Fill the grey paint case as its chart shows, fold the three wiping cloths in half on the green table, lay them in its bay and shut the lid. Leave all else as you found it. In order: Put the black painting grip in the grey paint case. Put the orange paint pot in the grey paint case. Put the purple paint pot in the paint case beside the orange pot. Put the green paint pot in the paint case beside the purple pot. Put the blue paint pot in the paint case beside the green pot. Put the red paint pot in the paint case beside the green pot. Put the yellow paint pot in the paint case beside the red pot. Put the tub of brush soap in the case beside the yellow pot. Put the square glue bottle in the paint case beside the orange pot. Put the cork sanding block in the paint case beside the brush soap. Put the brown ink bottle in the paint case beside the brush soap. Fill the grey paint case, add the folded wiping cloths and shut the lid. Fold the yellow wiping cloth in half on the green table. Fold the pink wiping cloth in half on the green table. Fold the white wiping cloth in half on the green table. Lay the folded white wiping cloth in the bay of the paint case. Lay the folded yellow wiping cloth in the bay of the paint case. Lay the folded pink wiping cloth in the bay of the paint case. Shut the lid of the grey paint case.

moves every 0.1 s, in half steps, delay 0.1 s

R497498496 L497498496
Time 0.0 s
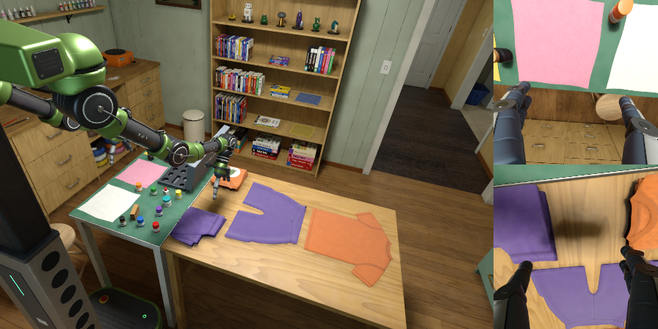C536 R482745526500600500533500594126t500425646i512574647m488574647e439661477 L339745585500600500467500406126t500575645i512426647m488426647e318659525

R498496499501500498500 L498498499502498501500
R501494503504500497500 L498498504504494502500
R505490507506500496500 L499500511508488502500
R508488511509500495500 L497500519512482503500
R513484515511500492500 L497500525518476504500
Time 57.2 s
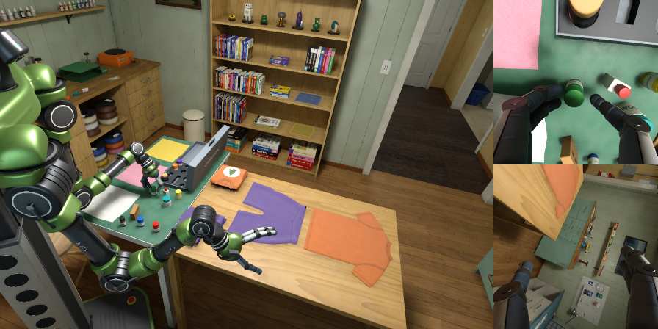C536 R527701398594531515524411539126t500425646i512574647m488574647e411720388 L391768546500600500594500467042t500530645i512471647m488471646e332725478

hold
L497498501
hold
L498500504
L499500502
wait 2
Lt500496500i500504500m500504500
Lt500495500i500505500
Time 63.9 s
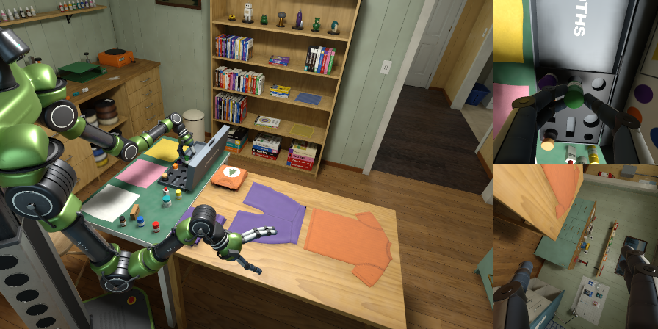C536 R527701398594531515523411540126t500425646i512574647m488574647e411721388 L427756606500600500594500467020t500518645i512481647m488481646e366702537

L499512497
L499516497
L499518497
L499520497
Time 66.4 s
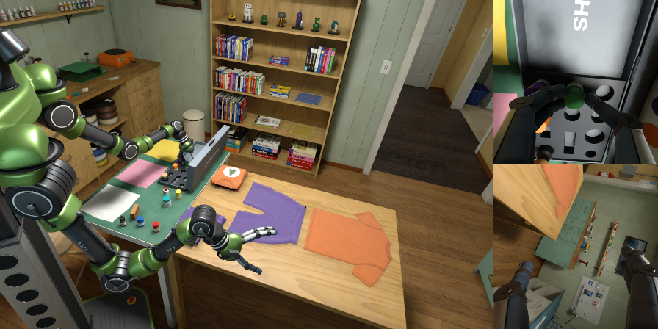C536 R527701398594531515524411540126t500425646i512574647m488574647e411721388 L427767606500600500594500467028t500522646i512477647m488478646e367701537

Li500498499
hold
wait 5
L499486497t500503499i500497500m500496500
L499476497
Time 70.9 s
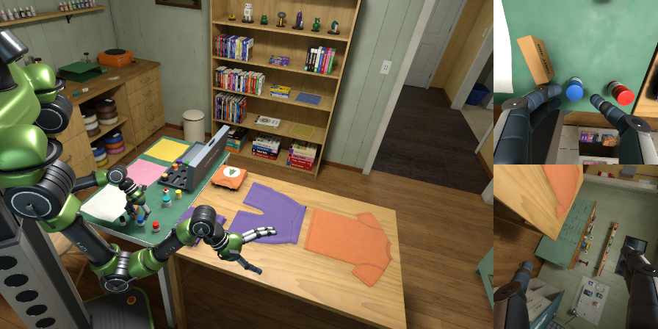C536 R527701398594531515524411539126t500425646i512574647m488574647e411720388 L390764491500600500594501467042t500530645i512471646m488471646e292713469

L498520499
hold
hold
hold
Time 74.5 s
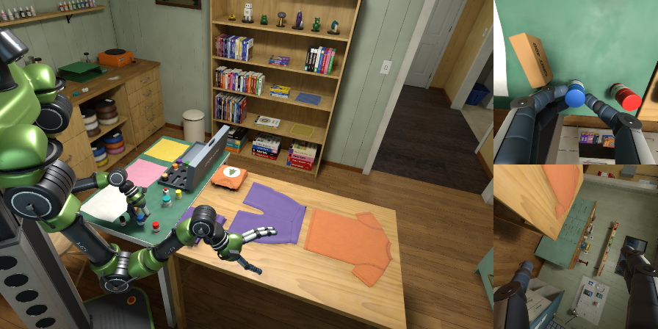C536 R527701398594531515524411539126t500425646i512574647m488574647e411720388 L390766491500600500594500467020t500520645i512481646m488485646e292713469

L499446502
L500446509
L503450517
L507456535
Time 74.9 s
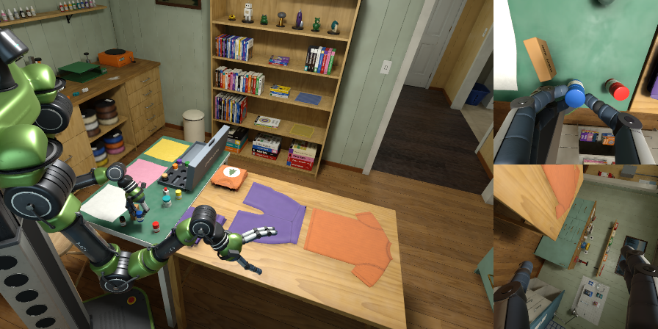C536 R527701398594531515524411539126t500425646i512574647m488574647e411720388 L390759491500600500594500467020t500520645i512481646m488485646e292713469

L515464552
L521474570
L527482587
L530490599
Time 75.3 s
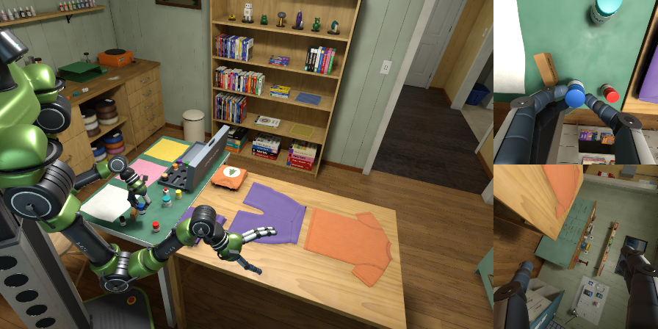C536 R527701398594531515524411539126t500425646i512574647m488574647e411720388 L392753497500600500594500467020t500520645i512481646m488485646e300716466

L530494606
L531496611
L531496613
L533498614
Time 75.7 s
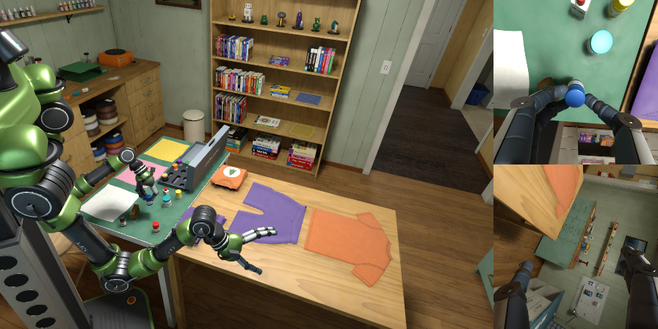C536 R527701398594531515524411539126t500425646i512574647m488574647e411720388 L397752513500600500594500467020t500520645i512481646m488485646e315721468

L533498614
L534498612
L532498612
L532498612
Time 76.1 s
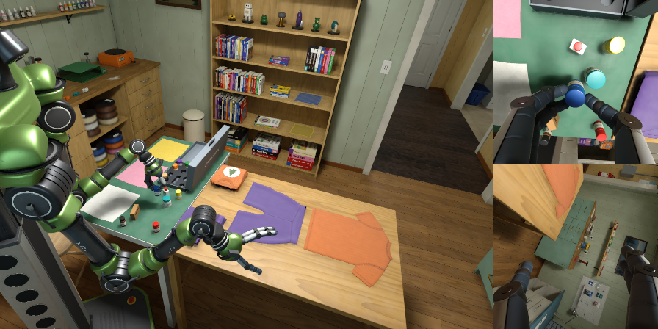C536 R527701398594531515524411539126t500425646i512574647m488574647e411720388 L402752530500600500594500467020t500520645i512481646m488485646e329724477

L532498612
L531496613i500506498m500504499
L534496612
L534496612
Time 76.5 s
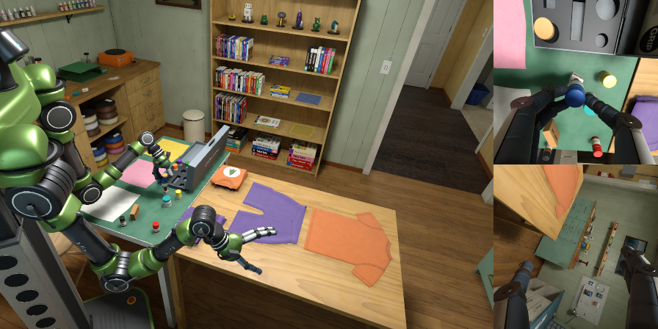C536 R527701398594531515524411539126t500425646i512574647m488574647e411720388 L408752547500600500594500467020t500519645i512481646m488484646e340725489

L534498612t500492498i500507498m500506499
L532498612t500493498
L532498612t500492497m500506498
L533498610t500491496i500508497m500507497
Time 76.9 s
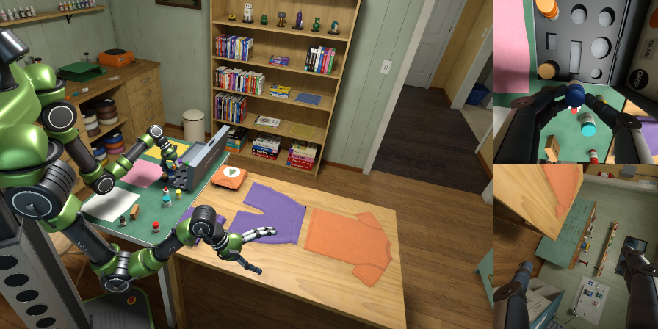C536 R527701398594531515524411539126t500425646i512574647m488574647e411721388 L413752562500600500594500467020t500519645i512481646m488484647e349722503

L532498607t500490496i500509497
L530502602
L527506591501500498500t500491497
L521512575
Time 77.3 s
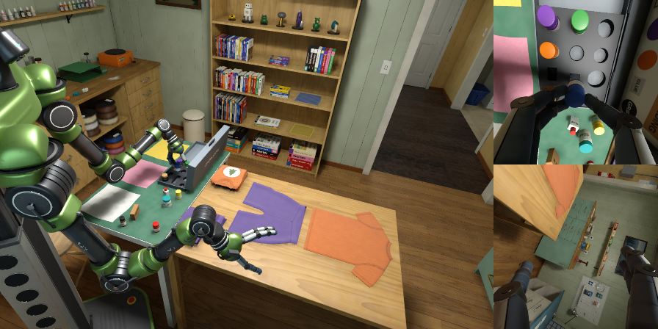C536 R527701398594531515523411540126t500425646i512574647m488574647e411721388 L419752581500600500594500467019t500519645i512481646m488485646e357716516

L516518559
L512520539
L507520526t500493498i500508498m500506499
Lt500494499i500506498m500504499
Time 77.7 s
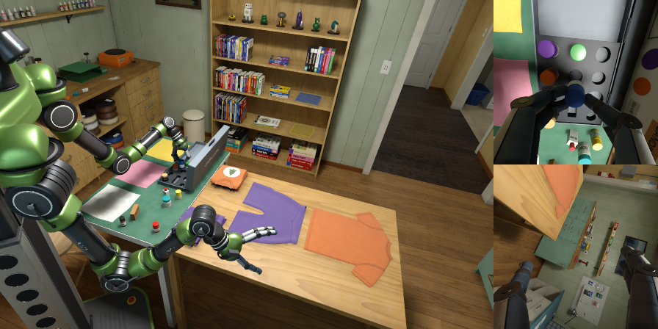C536 R527701398594531515523411540126t500425646i512574647m488574647e411721388 L422755592500600500594500467019t500519645i512481646m488485646e360712525

hold
Lt500494498
hold
hold
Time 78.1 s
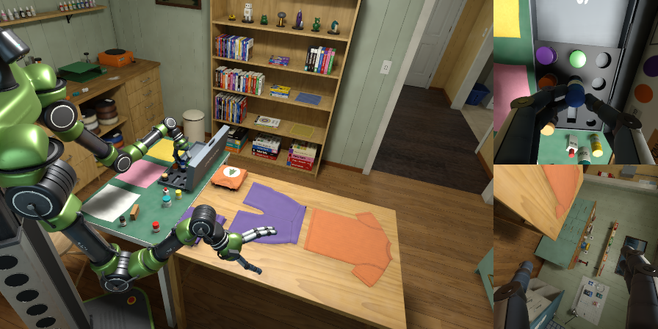C536 R527701398594531515523411540126t500425646i512574647m488574647e411721388 L422756594500600500594500467020t500520645i512481646m488485647e361711526

hold
hold
L499498497
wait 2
L499502497
L499508497
L497514496
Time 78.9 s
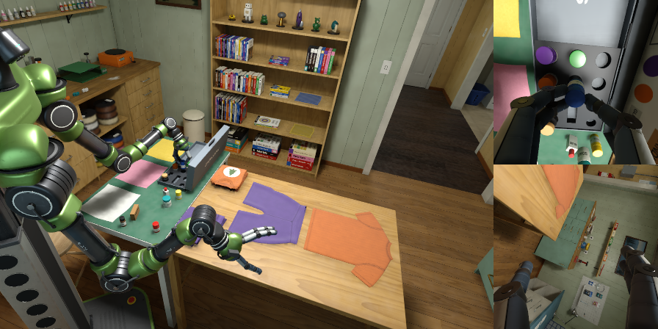C536 R527701398594531515523411540126t500425646i512574647m488574647e411721388 L422757593500600500594500467020t500519645i512481646m488485647e361711526

L497518496
L497518496
L496520498
L496518498
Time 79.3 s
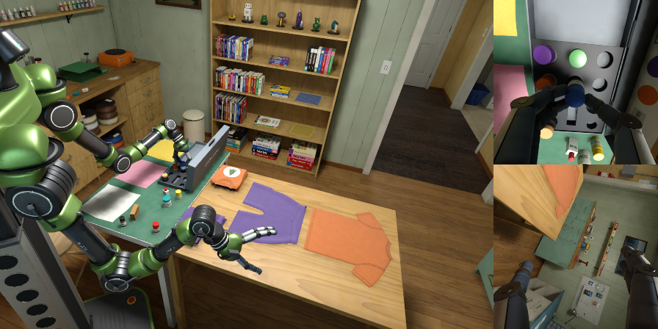C536 R527701398594531515523411540126t500425646i512574647m488574647e411721388 L422759593500600500594500467020t500519645i512481646m488485647e361711525

L496516498
L498516499
L499514497
L499516497
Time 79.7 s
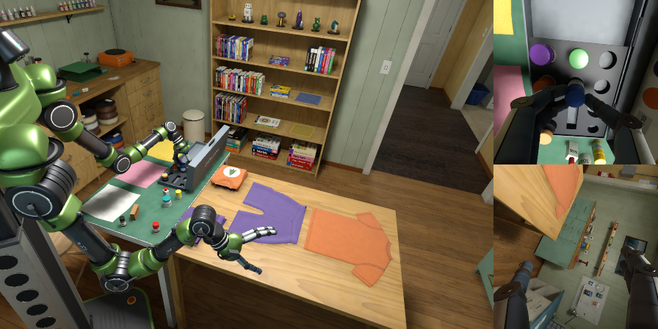C536 R527701398594531515523411540126t500425646i512574647m488574647e411721388 L422762593500600500594500467020t500519645i512481646m488485647e360712525

L499514497
L498516499
L498516499
L498514499
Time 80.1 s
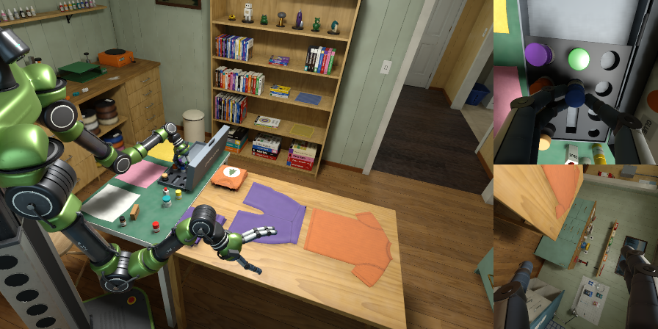C536 R527701398594531515523411540126t500425646i512574647m488574647e411721388 L422765593500600500594500467020t500519645i512481646m488485647e360712525

L498512499
hold
hold
hold
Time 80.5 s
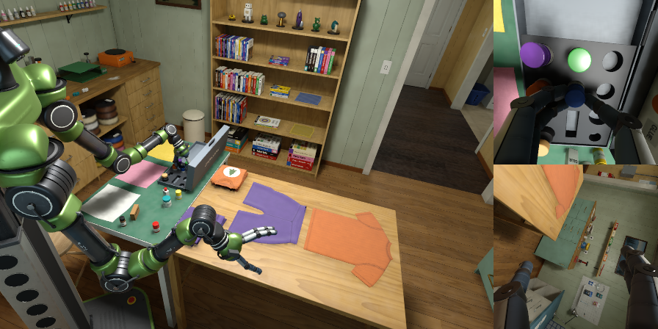C536 R527701398594531515523411540126t500425646i512574647m488574647e411721388 L422767593500600500594500467020t500519645i512481646m488485647e360712525

hold
Lt500497499i500503499m500502499
Lt500499500i500500501m500500501
Lt500501500i500498500m500498500
Lt500503500i500497500m500497500
Lt500504500i500496500m500496500
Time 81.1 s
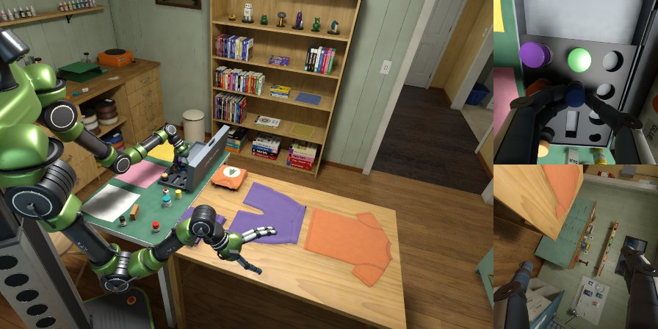C536 R527701398594531515523411540126t500425646i512574647m488574647e411721388 L422767593500600500594500467023t500521645i512479647m488483647e360712525

Lt500506500i500494500m500491500
Lt500504500i500493500
Li500493500
Li500493500
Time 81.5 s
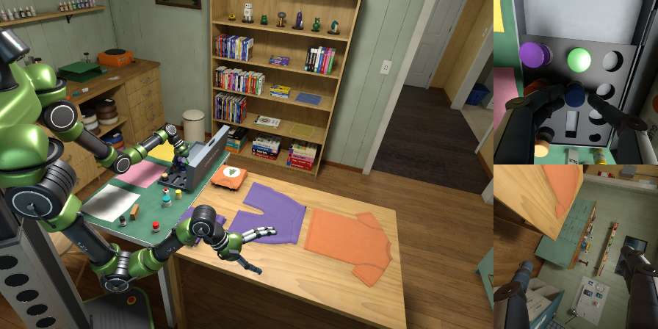C536 R527701398594531515524411540126t500425646i512574647m488574647e411721388 L422767593500600500594500467034t500526645i512475646m488475647e360712525

hold
L498500499
Li500496501
hold
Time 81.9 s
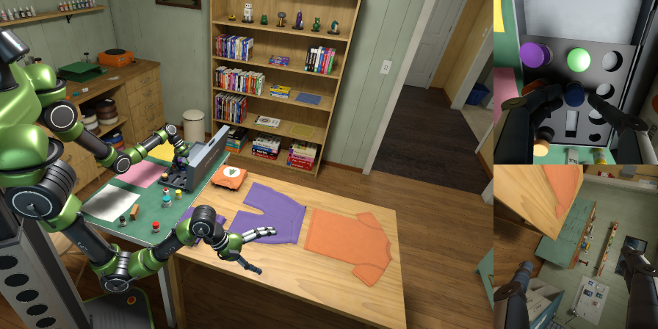C536 R527701398594531515523411539126t500425646i512574647m488574647e411721388 L422767593500600500594500467037t500527645i512471646m488474647e361712525

hold
L496492498t500503500i500494500m500497499
L496480498
L496468494t500503500i500495501
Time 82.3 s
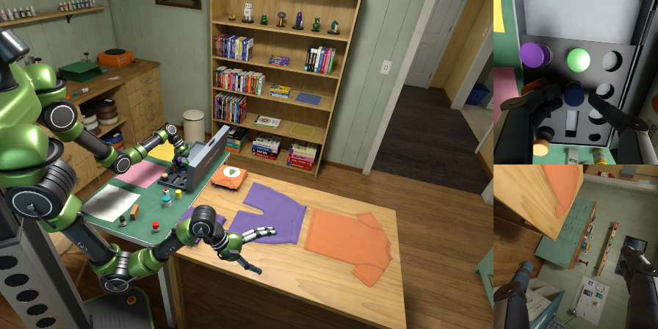C536 R527701398594531515524411539126t500425646i512574647m488574647e411721388 L422767593500600500594500467040t500528645i512469646m488473647e361712525

L495458488i500499500m500499500
L493456474i500503500
L487456458i500505499
L482464438i500505500
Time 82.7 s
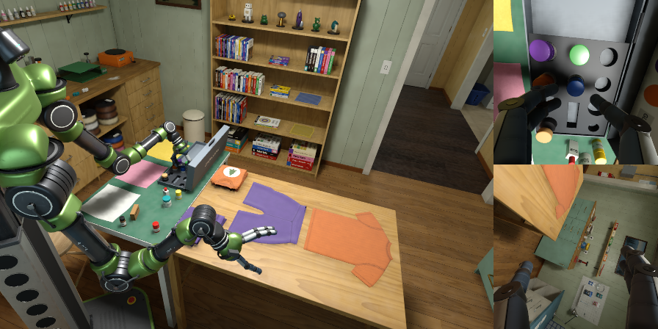C536 R527701398594531515523411540126t500425646i512574647m488574647e411721388 L421761591500600500594500467044t500530645i512467647m488471646e360712524

L475474419i500503500
L470484401
L467492390
L465496385
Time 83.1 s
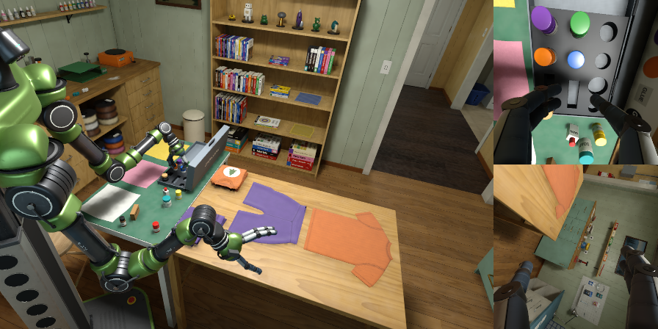C536 R527701398594531515523411540126t500425646i512574647m488574647e411721388 L418757579500600500594500467042t500530645i512471646m488471646e356717515

L464498382
L467498381
L470500379
L477500378
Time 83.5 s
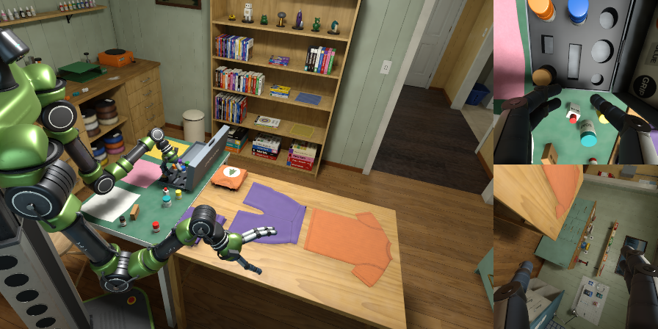C536 R527701398594531515524411539126t500425646i512574647m488574647e411721388 L413757562500600501594500467042t500530645i512471646m488471646e348722501

L484500379
L491498378
L494500377
L495500378
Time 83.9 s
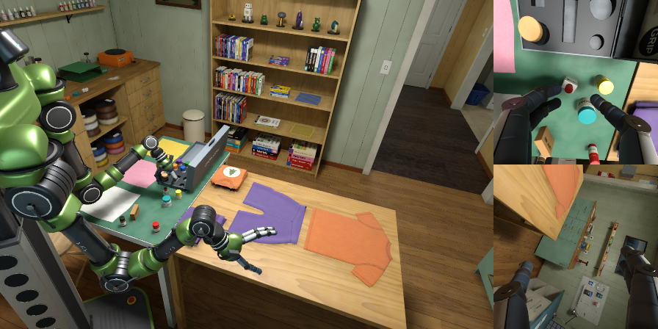C536 R527701398594531515524411539126t500425646i512574647m488574647e411721388 L411757545500600501594500467042t500530645i512471646m488471646e339725488

L496500376
L497500378
L498498377
L497500378
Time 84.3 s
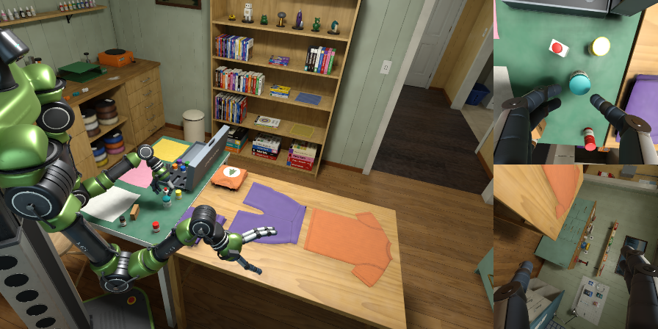C536 R527701398594531515524411539126t500425646i512574647m488574647e411720388 L410757524500600501594500467042t500530645i512471646m488471646e330725479

L498498377
L497500378
L497500378
L496504385
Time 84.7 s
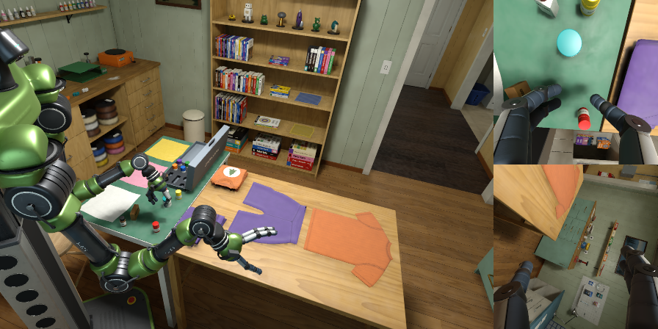C536 R527701398594531515524411539126t500425646i512574647m488574647e411720388 L410757505500600501594500467042t500530645i512471646m488471646e319723475

L495508391
L496514407
L497520425
L498528445
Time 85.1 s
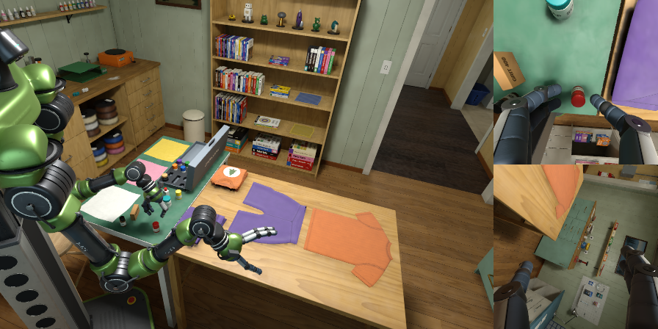C536 R527701398594531515524411539126t500425646i512574647m488574647e411720388 L410758491500600501594500467042t500530645i512471646m488471646e311722478

L498534463
L497538479
L498538490
L497536496
